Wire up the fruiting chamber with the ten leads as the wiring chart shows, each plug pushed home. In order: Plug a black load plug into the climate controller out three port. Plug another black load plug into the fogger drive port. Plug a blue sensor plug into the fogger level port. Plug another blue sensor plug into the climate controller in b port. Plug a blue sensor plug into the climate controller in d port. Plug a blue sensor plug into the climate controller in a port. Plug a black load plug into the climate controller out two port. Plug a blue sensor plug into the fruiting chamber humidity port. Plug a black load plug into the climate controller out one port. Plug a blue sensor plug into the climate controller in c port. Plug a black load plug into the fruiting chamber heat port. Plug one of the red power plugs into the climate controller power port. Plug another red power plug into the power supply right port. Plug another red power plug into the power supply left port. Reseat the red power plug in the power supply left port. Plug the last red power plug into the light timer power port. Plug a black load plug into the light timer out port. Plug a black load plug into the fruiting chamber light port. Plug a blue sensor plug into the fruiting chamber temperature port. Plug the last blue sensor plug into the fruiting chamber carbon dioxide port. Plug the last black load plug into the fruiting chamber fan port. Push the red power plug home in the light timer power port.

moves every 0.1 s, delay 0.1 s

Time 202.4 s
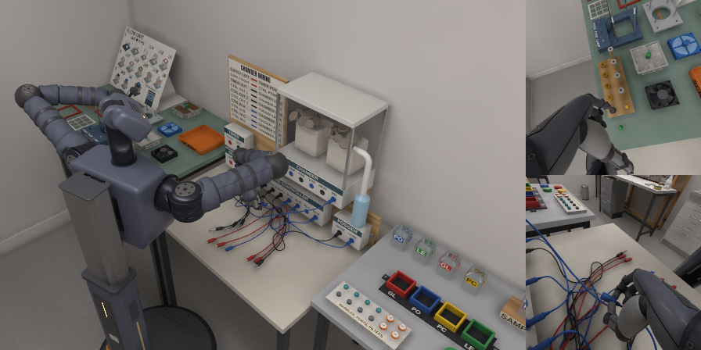C538 R496812601544589506490512401000t521536605i518557608m507545563r490543556l478541551e505732563 L357771664551585490575450456072t515512623i516394624m506456574r490460566l479461560e280701624

R539503493501469501500e517496465
R540506493501469501500
R540509494501470501500
R537514495501472501500e512507462
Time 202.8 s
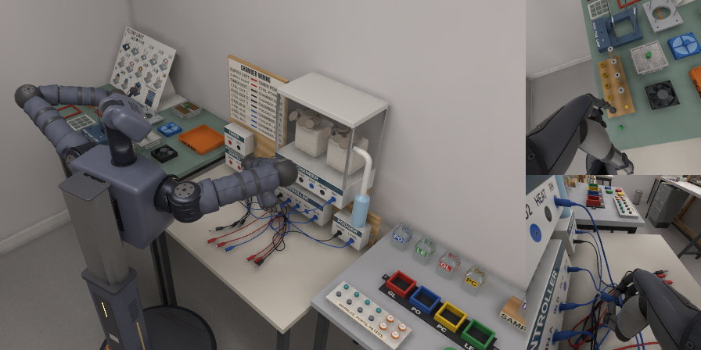C538 R513814599535590527534515407000t521536605i518557608m507545563r490543556l478541551e512730548 L357771664551585490574450456072t515512623i516394624m506456574r490460566l479461560e280701624

R534519495501476501500t501527481i506474479e510514464
R529520498500482501500e507516473
R524518501500489500500e503515484 Le500498500
R517515502500495500500
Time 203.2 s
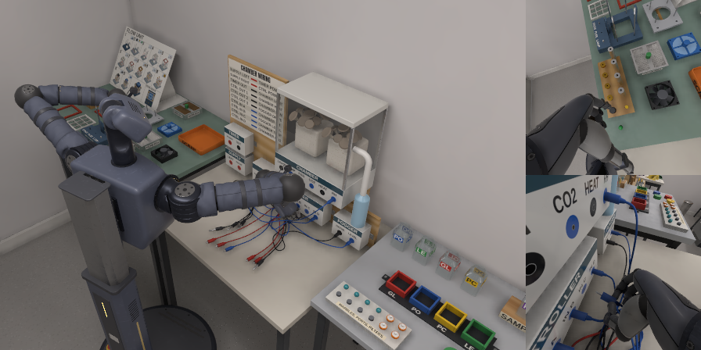C538 R527821598521590538564517425000t520536606i518558608m507545563r490543556l478541551e516734533 L357771664551585490575450456072t515512623i516394624m506456574r490460566l479461560e280701624

R511511503501498500500
R505505502t502524484i506476482m500500499r500500499l500501500
Rt501520488i505479486m500501498r500501498l500501499
R500500500t500516491i503482490
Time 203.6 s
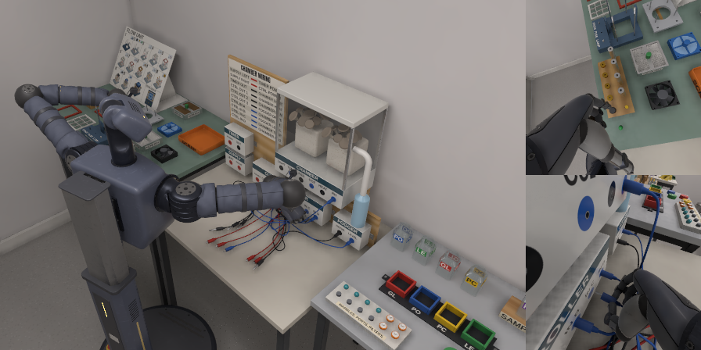C538 R532826599519590540568517429000t519536606i518558608m507545562r490543556l478542551e517737532 L357771664551585490575450456072t515512623i516394624m506456574r490460566l479461560e280701624

Rt500513493i503485492
R500501500499499500500i503485491m500500501
R502502501497496502500
R503503501496493504500m500499501r500500501l500500501
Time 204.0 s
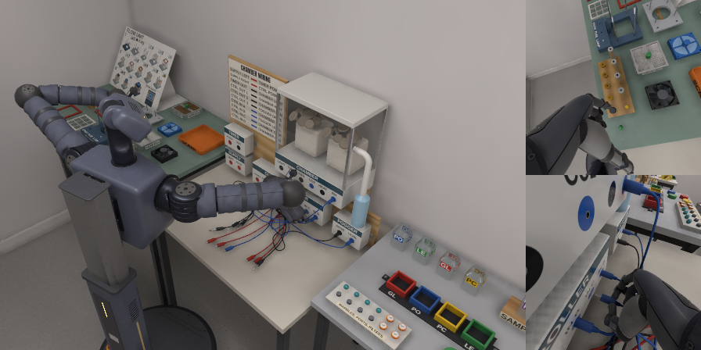C538 R532826599519590540568517429002t518535606i519557609m507546561r490544555l478542550e516737532 L357771664551585490575450456072t515512623i516394624m506456574r490460566l479461560e280701624

R503502502497494504500
R503500503
R503499503500500500500
R503500503
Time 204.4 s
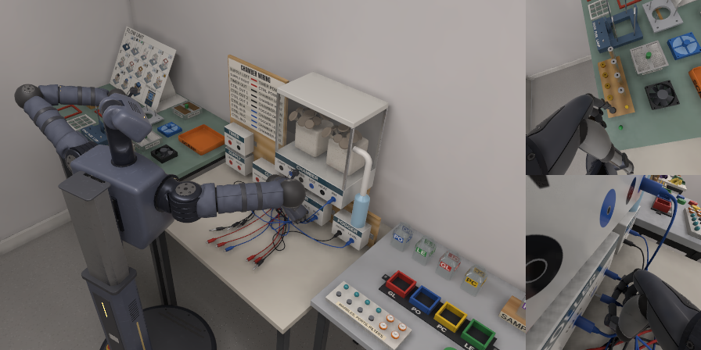C538 R533827599511592537573517434001t518535606i519557609m507545562r490544556l478542550e516737532 L357771664551585490575450456072t515512623i516394624m506456574r490460566l479461560e280701624

R503500503501502499500
R504499504502502498500t501516491i503484490m500500501
R504500504502501499500t503519489i504481488
Rt504521487i505479485
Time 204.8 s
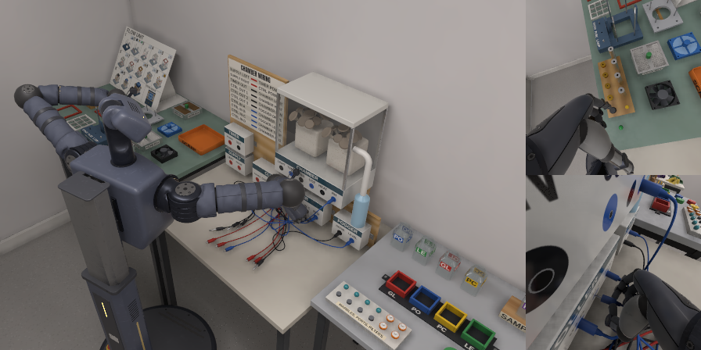C538 R534827600514592537572517432001t517535606i519557609m507545562r490544556l478542550e516737533 L356771664551585490574450456072t515512623i516394624m506456574r490460566l479461560e280701624

Rt504524484i505477483
Rt505526482i506475481
R502500503t506528479i507473478
R500500500
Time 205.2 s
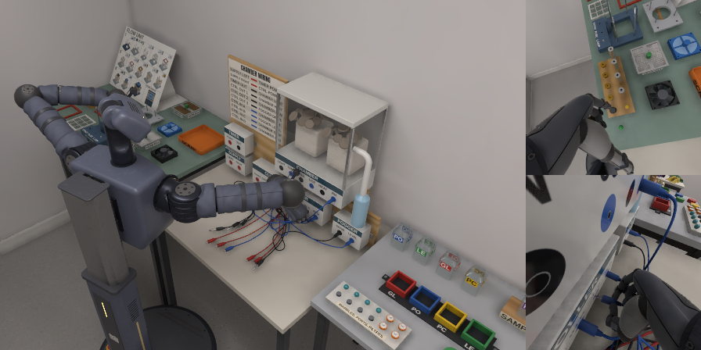C538 R534827600514592538572517432001t516536606i518557609m507545563r490544556l478542550e516738533 L356771664551585490574450456072t515512623i516394624m506456574r490460566l479461560e280701624

R498501497
R496501495
R495500495500501500500t504525482i506475481m500500499
R496499497501503498500t503521486i505478485m500501498r500500498l500500499
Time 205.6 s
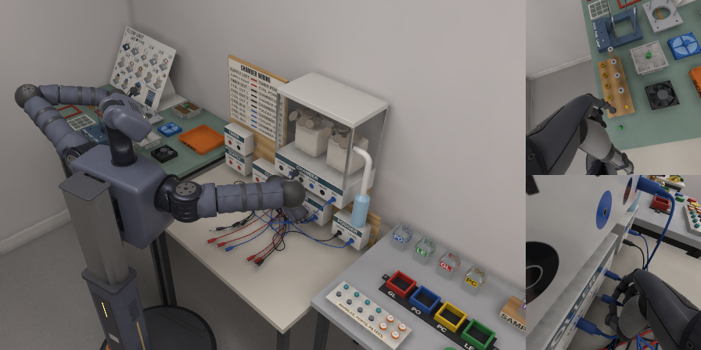C538 R533827599514591538572518433000t518536606i518558609m507545563r490544556l478542550e517738532 L357771664551585490575450456072t515512623i516394624m506456574r490460566l479461560e280701624

R497499500502505497500t502517490i504482489r500501498
R498500502502504498500t501514492i503485491r500500499
R499500501l501500500
Rm500499501r500500501l501500501
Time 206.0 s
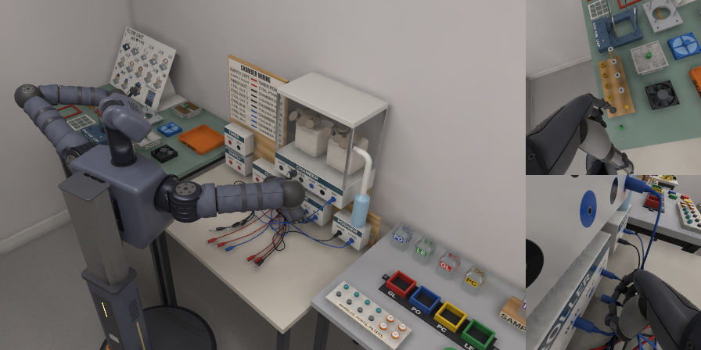C538 R532827599518590539568517429001t518536607i518557609m507546561r490544554l477543549e516738533 L357771664551585490575450456072t515512623i516394624m506456574r490460566l479461560e280701624

hold
hold
R502499500500502501500
R503499501499504502500
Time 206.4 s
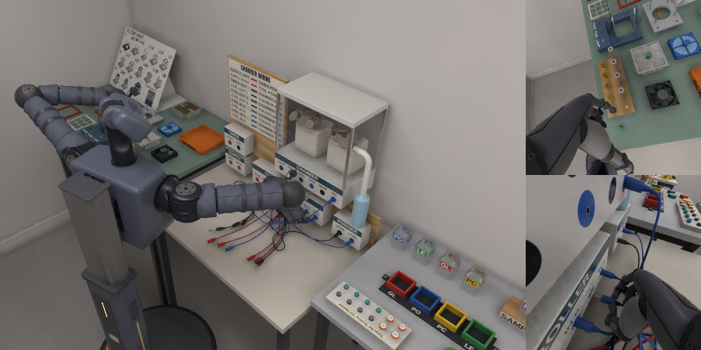C538 R532827599519590540568517429001t517535607i519557609m507545562r490544555l478543550e516738532 L357771664551585490575450456072t515512623i516394624m506456574r490460566l479461560e280701624

R504500502
R504500503
R503500503
R502500503
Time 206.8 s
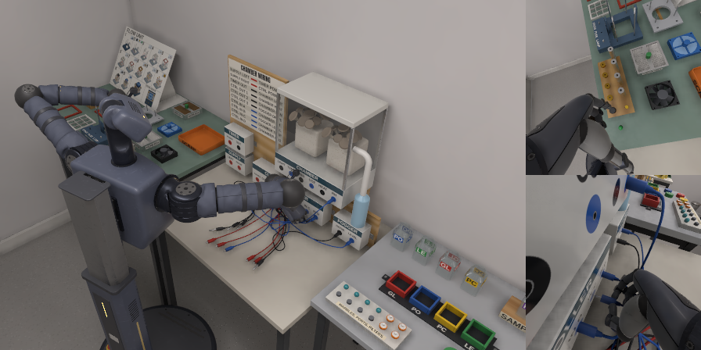C538 R534827599519591538565517426001t517535607i519557609m507545562r490544555l478543550e516738534 L357771664551585490575450456072t515512623i516394624m506456574r490460566l479461560e280701624

R503500503
R504499503
R503499502501499499500
Rt503518490i503482489m500500501r500499500
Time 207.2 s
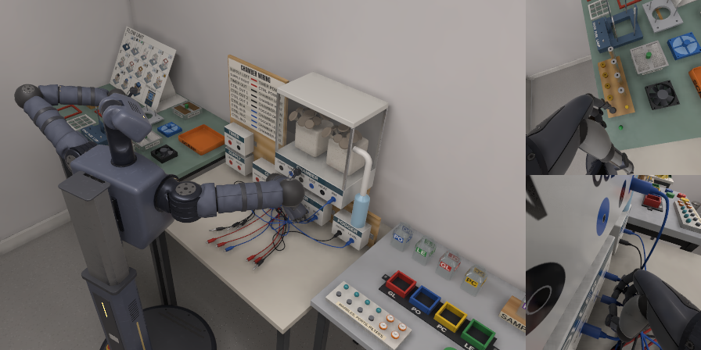C538 R535827601518591538565518426001t517535607i519557609m507545562r490544555l478543550e516738534 L357771664551585490575450456072t515512623i516394624m506456574r490460566l479461560e280701624

Rt504520487i504480486
Rt504523485i505478484
R501500502t505526481i506475480
R503500504501500499500t506528479i507473478
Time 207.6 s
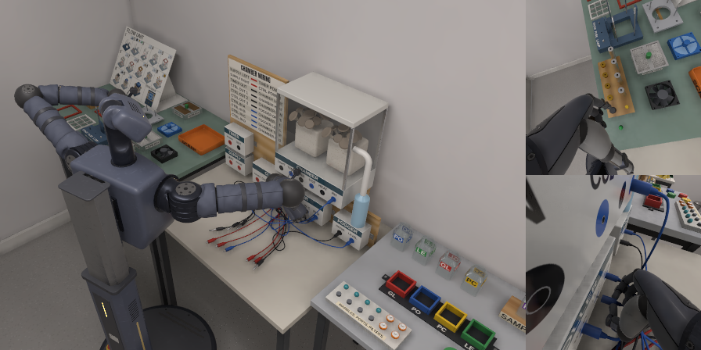C538 R535827601519590539566518427001t516535607i518557609m507545563r490543556l478542550e516738534 L357771664551585490575450456072t515512623i516394624m506456574r490460566l479461560e280701624

R505500506502499498500
R506499507502498498500t505528479
R507499508
R508499509
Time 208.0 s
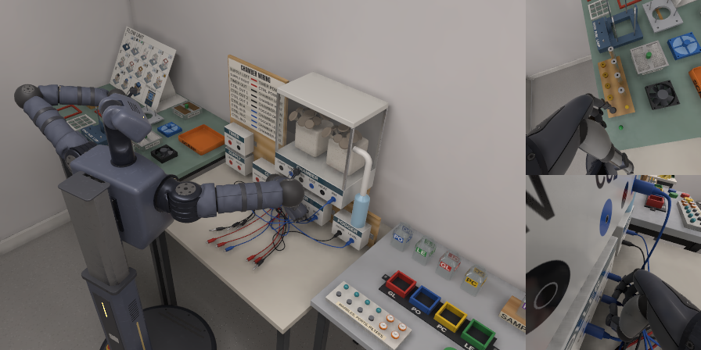C538 R536827602520589540567517428000t516536606i518558609m507545563r490543556l478542550e516739535 L356771664551585490574450456072t515512623i516394624m506456574r490460566l479461560e280701624

R508500510
R508500510
hold
hold
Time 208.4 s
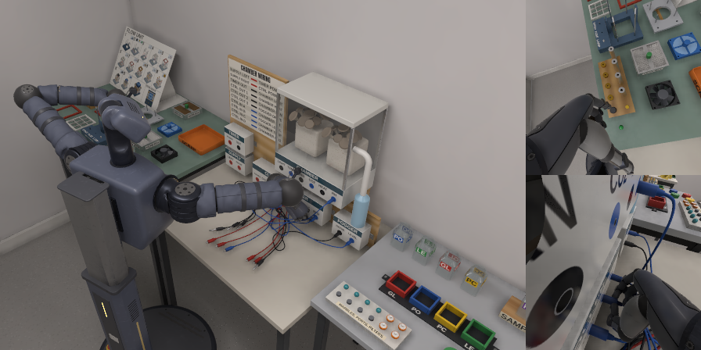C538 R537827603520589540567517428000t515537606i518558609m507545563r490543556l478542550e516739536 L356771664552585490574450456072t515512623i516394624m506456574r490460566l479461560e280701624

R503500502
R500500499500500500500t505520487i505479485m500499502r500499502l500499501
R500500499t503506497i501493494m500499506r500498506l501498505
R499499499t502495500i500505499m500497509r500498509l501498506
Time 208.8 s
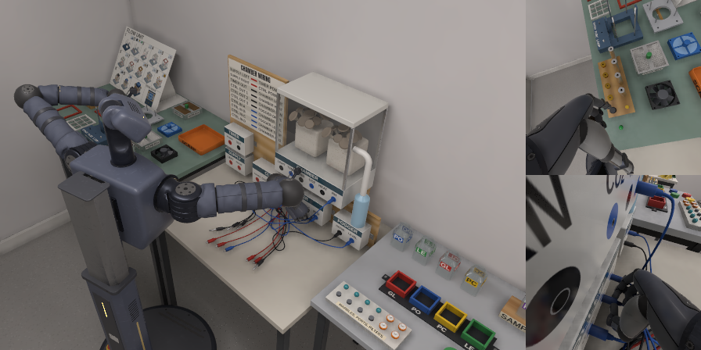C538 R537827603521589541567517428000t516536606i518558609m507545563r490543556l478542551e516739535 L357771664551585490575450456072t515512623i516394624m506456574r490460566l479461560e280701624

R496493497500501500500t501493501i499506499m500499508l501498507
R492488494500503500500t501493501i499506500m500500503r500499506
R483484491500510500500t500496500m500500502l500499503e500492502
R475484489499518500500t500499500i500501500m500501502r500500501
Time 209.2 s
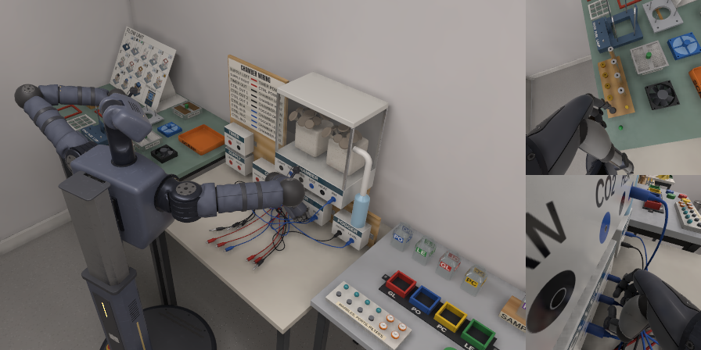C538 R535824602521589540566517427008t517530607i518564608m507543572r490540565l479539558e516738534 L357771664551585490575450456072t515512623i516394624m506456574r490460566l479461560e280701624

R469487490499525499500i500499500
R467491492498530499500t500501500
R468495494498532500500
R470497496498533500500
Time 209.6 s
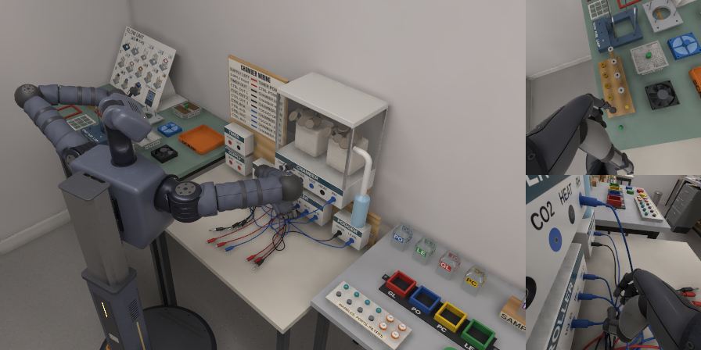C538 R523818597535589529537516408010t517529607i518564608m507544574r490540566l479539559e515737540 L357771664551585490575450456072t515512623i516394624m506456574r490460566l479461560e280701624

R471498496498533500500
R472499497498533500500e491507523
R473500498498533500500e491499522
R474500499498532500500e492499518
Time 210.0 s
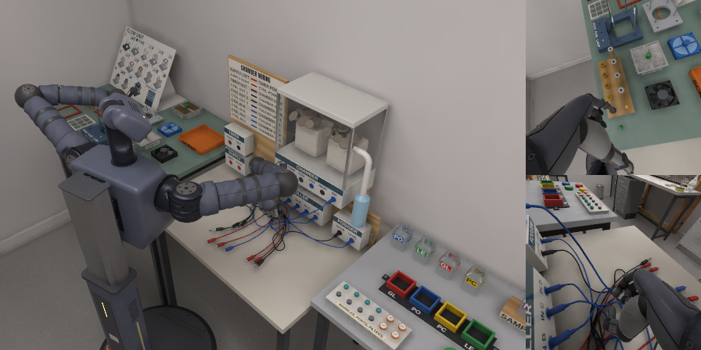C538 R511817594544589507489513401009t518530607i518564608m507544574r490540566l479539559e511740550 L357771664551585490575450456072t515512623i516394624m506456574r490460566l479461560e280701624

R475499499498532500500e494504512
R475500498498533501500
R476500498499533501500
R477500499499532501500
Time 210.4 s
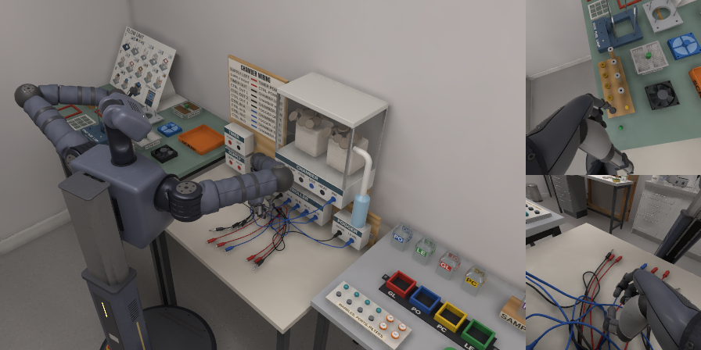C538 R500817593542589482443510418009t518530607i518564608m507544574r490540566l479539559e509741556 L357771664551585490575450456072t515512623i516394624m506456574r490460566l479461560e280701624

R478500500499532502500
R478501500499532502500
R479500500499533501500
R480500501499533502500
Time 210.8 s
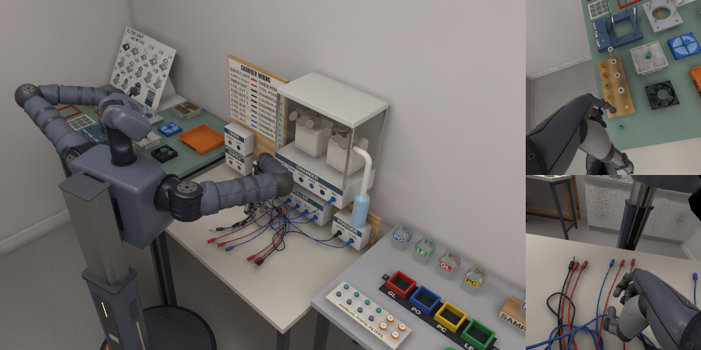C538 R489817592527589464412508454009t518530607i518564608m507544574r490540566l479539559e509745553 L357771664551585490575450456072t515512623i516394624m506456574r490460566l479461560e280701624

R482500502499532502500
R482500502499532502500
R482500502500532502500
R483501502500533502500
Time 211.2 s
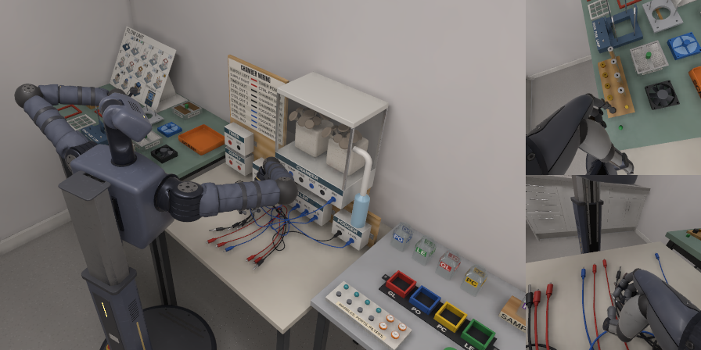C538 R480817592504589454400505501009t518530607i518564608m507544574r490540566l479539559e512747546 L357771664551585490575450456072t515512623i516394624m506456574r490460566l479461560e280701624

R483502502500533502500e508499470
R482504502501532502500e507498469
R481506501501532502500
R480508500501532502500
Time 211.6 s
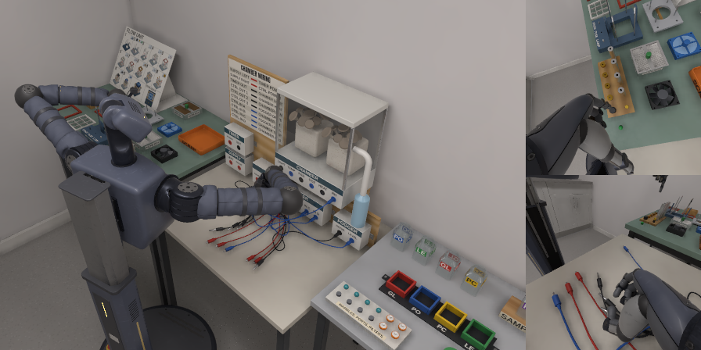C538 R471818594480589458413503548009t518530607i518564608m507544574r490540566l479539559e515747533 L357771664551585490575450456072t515512623i516394624m506456574r490460566l479461560e280701624

R481510499501530502500
R483511498501526501500
R486510498501520501500
R490507499501514501500
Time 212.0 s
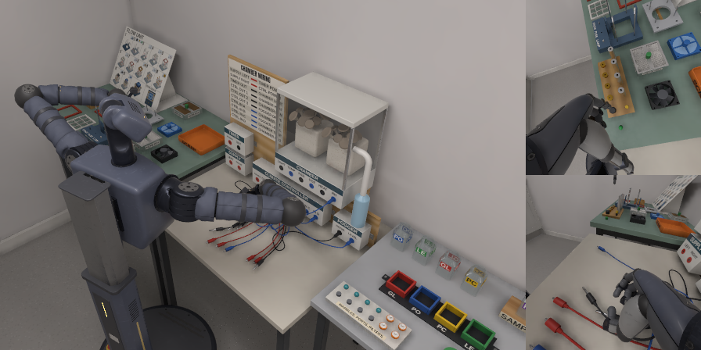C538 R462822594462588472442501581009t518530607i518564608m507544574r490540566l479539559e517748521 L357771664551585490575450456072t515512623i516394624m506456574r490460566l479461560e280701624

R495504500501507501500
hold
hold
hold
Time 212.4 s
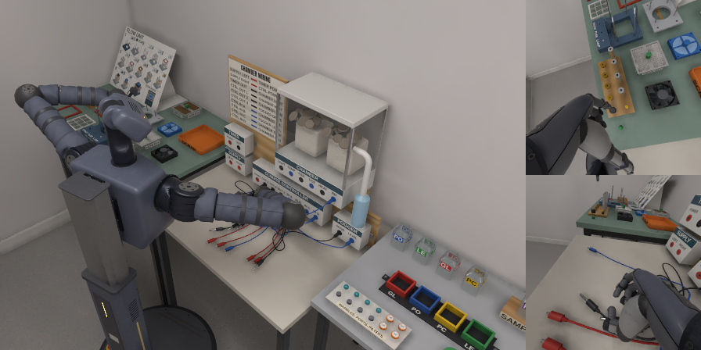C538 R459824594458588478453499588009t518530607i518564608m507544574r490540566l479539559e517748518 L357771664551585490575450456072t515512623i516394624m506456574r490460566l479461560e280701624

R493506495500499499500t500499500i500501500
R486512491500497499500
R482516489500496499500
R483518490500496499500
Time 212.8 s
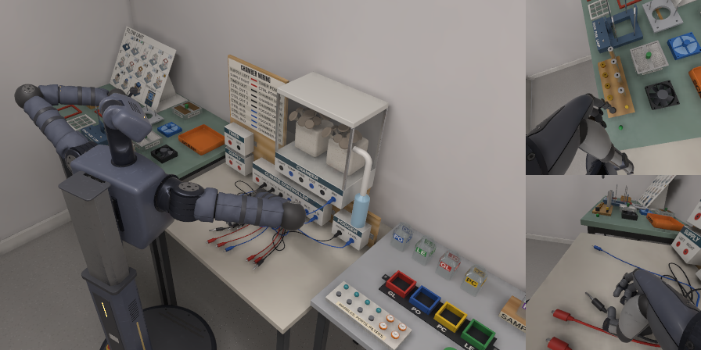C538 R455827591459588477450500587010t517529607i518565608m507544574r490540566l479539559e516749518 L357771664551585490575450456072t515512623i516394624m506456574r490460566l479461560e280701624

R487519493500496500500
R493517496
R498514498
R499510499
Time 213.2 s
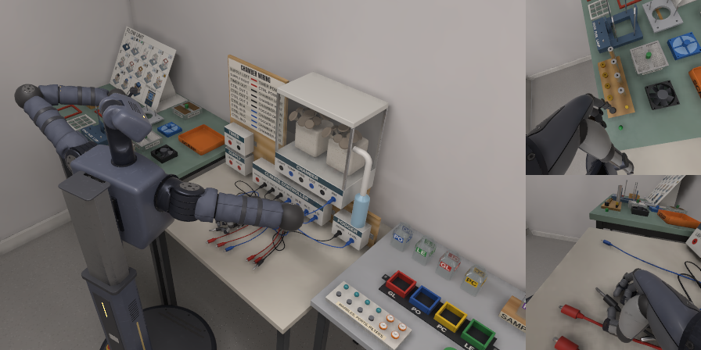C538 R451835589461588475447500585011t517529607i518565608m507544574r490540566l479539559e516753521 L357771664551585490575450456072t515512623i516394624m506456574r490460566l479461560e280701624

R500505500
hold
hold
Rt499504500i500496500
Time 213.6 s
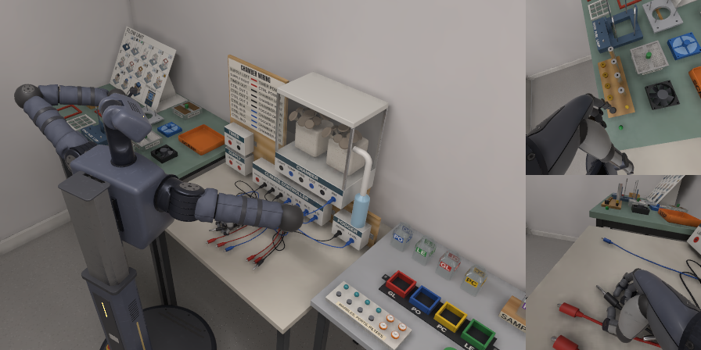C538 R451836589461588475447500585010t518529606i518565608m507544574r490540566l479539559e515754522 L357771664551585490575450456072t515512623i516394624m506456574r490460566l479461560e280701624

Rt499505500i500495500
hold
Ri500496500
Rt500503498i501496498
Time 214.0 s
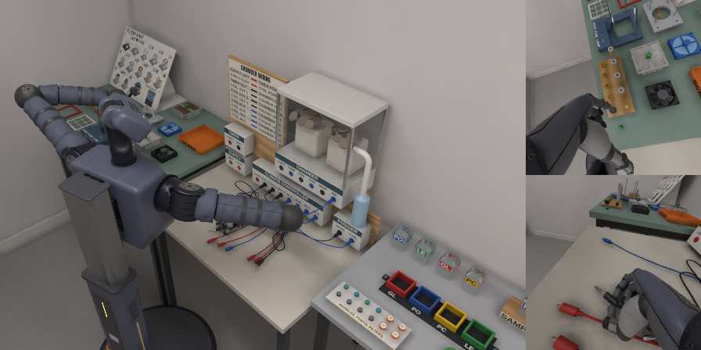C538 R451836589461589475447500585006t519532606i518561608m507544574r490540566l479539559e515754522 L357771664551585490575450456072t515512623i516394624m506456574r490460566l479461560e280701624

Rt501514493i503486492m500500497r500500497l500501498
Rt502524485i505478484l501500497
Rt503527483i505476482m500500497r500500497l501501497
Ri504477483m500500497r500500497l501501498
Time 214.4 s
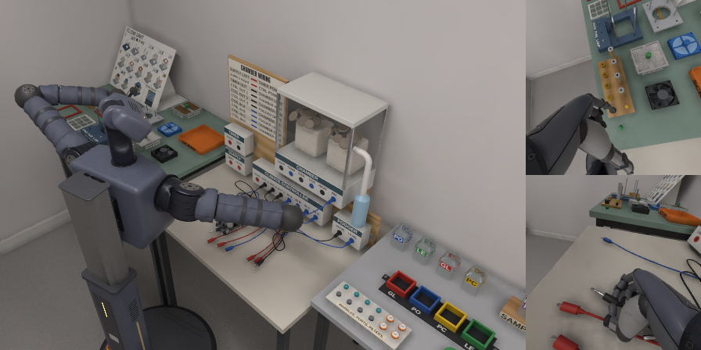C538 R451837589461588475447500585001t519535604i520557606m507544571r490540564l479539557e515754522 L357771664551585490575450456072t515512623i516394624m506456574r490460566l479461560e280701624

Rm500500497l500500498
Rm500500497r500500497l500500498
R500501500t503525484i505476483m500500497r500500497l500500498
hold
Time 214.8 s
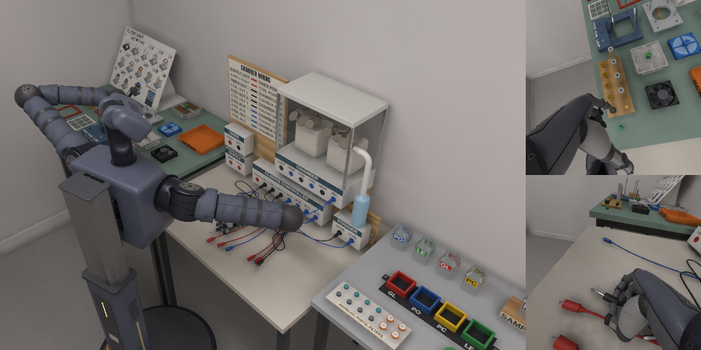C538 R451837589461588475447500585000t518536604i519558606m507544568r490541561l479540555e515754522 L357771664551585490575450456072t515512623i516394624m506456574r490460566l479461560e280701624

Rt503525483m500500497r500501497l500501498
Ri506475482m500500497l500501498
hold
Rt504525483m500501498r499501498l500501498
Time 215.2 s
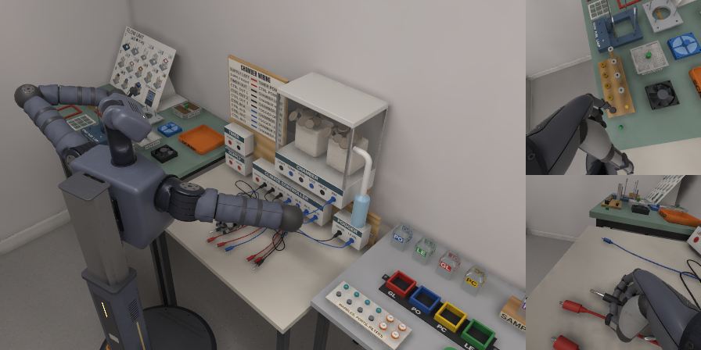C538 R451837589460589475447500585000t518536604i519558607m507544565r491541558l479541553e515754521 L357771664551585490575450456072t515512623i516394624m506456574r490460566l479461560e280701624

hold
hold
hold
R500500500
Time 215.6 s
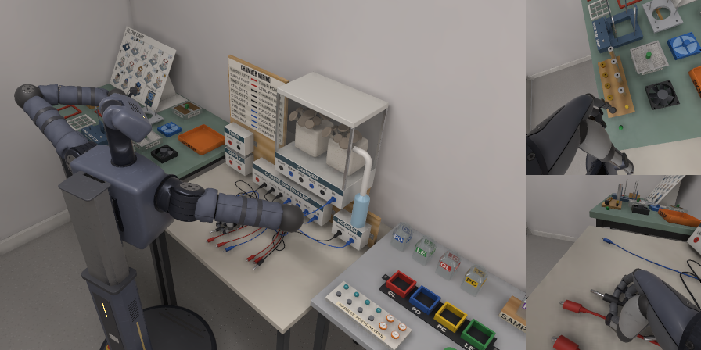C538 R450837589460588475447500585000t517537604i518558607m507545563r490542556l478542551e515754521 L357771664551585490575450456072t515512623i516394624m506456574r490460566l479461560e280701624

R501492500499499500500
R502482500499497499500
R508471500500491499500t504522486i506476483m500500499r500501499
R515465499500483500500t503518490i504479487m500501498r500501498l500501499
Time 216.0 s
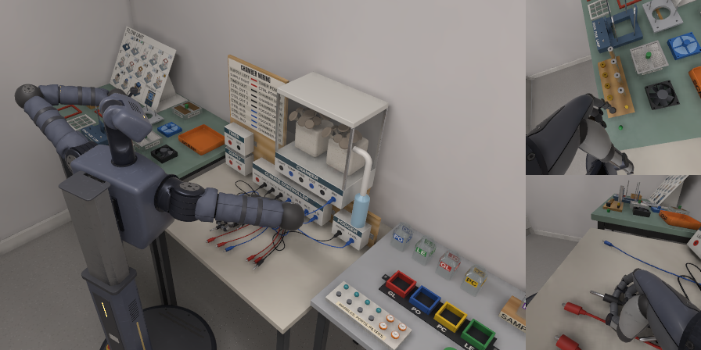C538 R451831588462589473444501583000t517537604i518558608m507545563r490542556l478542551e516752521 L357771664551585490575450456072t515512623i516394624m506456574r490460566l479461560e280701624

R521467499500475500500t503514493i504483490
R525472499500471500500t503517491i504481488r500501499
R526478499500469500500t504520488i505478485m500500501r500501500l500499500
R526483499500468500500t504523485i506476482m500499501r500500501l500499501
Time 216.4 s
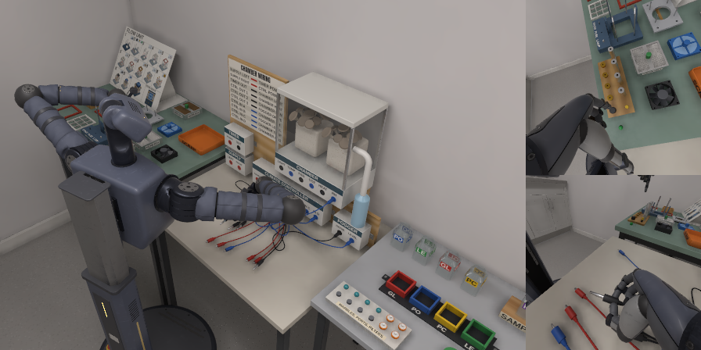C538 R461818587474589462418500557001t517536605i518558608m507546561r490543554l478543550e517748524 L357771664551585490575450456072t515512623i516394624m506456574r490460566l479461560e280701624

R526486499500468499500t505525484i506475480e497493530
R526487498500468499500t505526483i506474479l501500501e496492530
R527489498500468500500
R527490498500468500500
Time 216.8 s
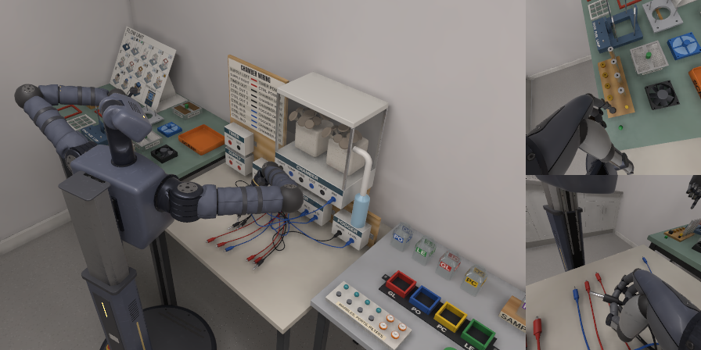C538 R473812586495589456401500513000t516537605i519558608m507545562r490543556l478542551e516745535 L357771664551585490575450456072t515512623i516394624m506456574r490460566l479461560e280701624

R526491498500468499500
R526491497500468499500
R526491497499468500500
R526490497500468500500e496486515
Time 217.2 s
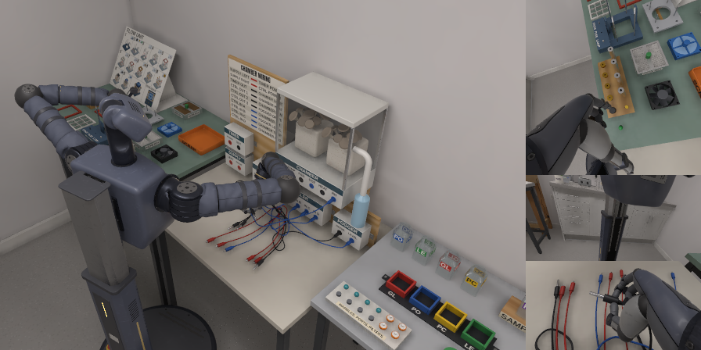C538 R486808585515590459406500466000t516537605i519558608m507545562r490543556l478542551e513743544 L357771664551585490575450456072t515512623i516394624m506456574r490460566l479461560e280701624

R526490497500468499500e496474515
R527490497500469499500e496472512 Le500500500
R527490497500469500500e496473509
R526491496500469500500e498478502
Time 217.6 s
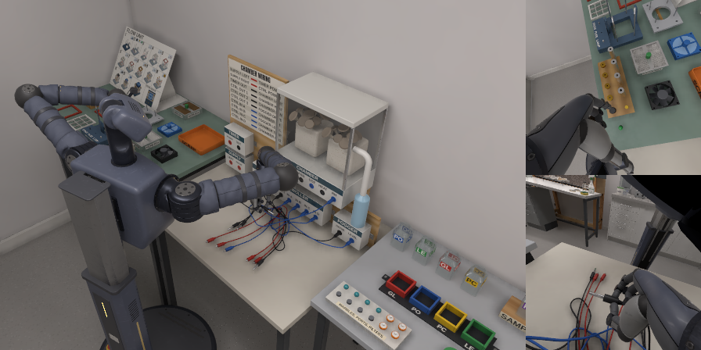C538 R498804584532590470432500427000t516537605i519558608m507545562r490543556l478542551e512734549 L357771664551585490575450456072t515512623i516394624m506456574r490460566l479461560e280701624

R527490496500469500500
R527490496500469500500
R527490496500469501500
R527490496499468501500
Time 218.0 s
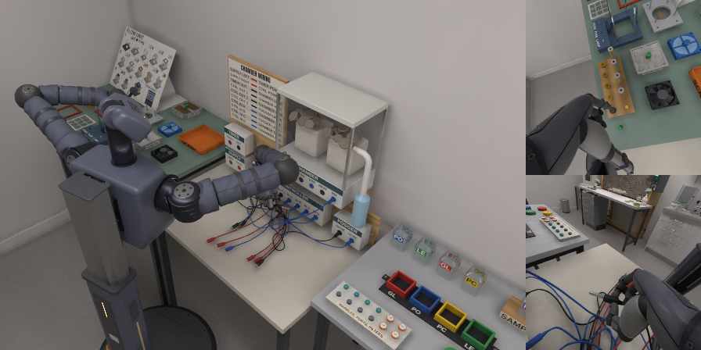C538 R510799584541590489472500404000t516537605i519558608m507545562r490543556l478542551e512726547 L357771664551585490575450456072t515512623i516394624m506456574r490460566l479461560e280701624

R527490496499469500500t506524484i506475480
R527490496500469500500i506474480
R528490496500469500500i506475480e505488470
R528490496500469500500t504520487i505478484e505493465
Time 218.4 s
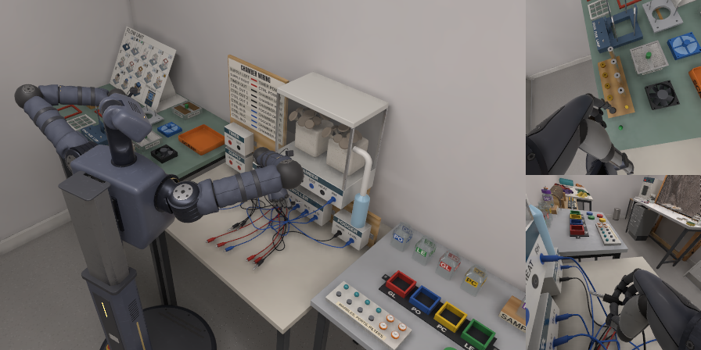C538 R522795583541591508519500402000t517537605i518558608m507545562r490543556l478542551e514722538 L357771664551585490575450456072t515512623i516394624m506456574r490460566l479461560e280701624

R527491496499471500500t504517490i504481487r500501499e505499462
R526492497499473500500t504520488i505479485r500501500
R525493499499477500500t505522486i506477482
R523494500500482500500t504520488i505479485
